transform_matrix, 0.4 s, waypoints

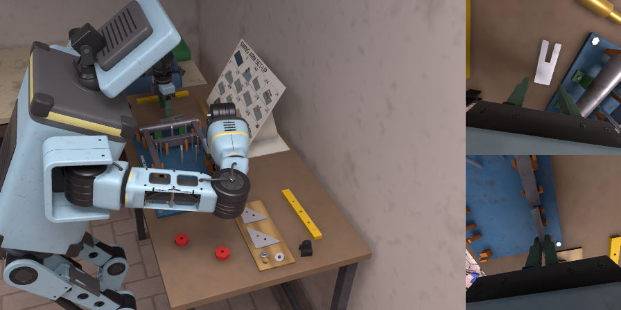R 463 -44 84, -1 1 -100, 100 1 -1, 8. L 378 410 62, -1 0 -100, 18 -98 0, 54. Base. Camera 96 -1186 1036, 27 76 -60, 95 -32 2
right matrix: -0.011 1.000 -0.007 0.463 1.000 0.011 0.007 -0.044 0.007 -0.007 -1.000 0.084; gripper: 0.008
left matrix: 0.983 0.182 -0.005 0.378 0.182 -0.983 0.001 0.410 -0.005 -0.002 -1.000 0.062; gripper: 0.054
base: 0.000 0.000 0.000

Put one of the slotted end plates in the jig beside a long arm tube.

right matrix: -0.008 1.000 0.002 0.462 1.000 0.008 0.003 -0.044 0.003 0.002 -1.000 0.076; gripper: 0.000
left matrix: 0.984 0.179 -0.001 0.378 0.179 -0.984 -0.002 0.410 -0.002 0.001 -1.000 0.062
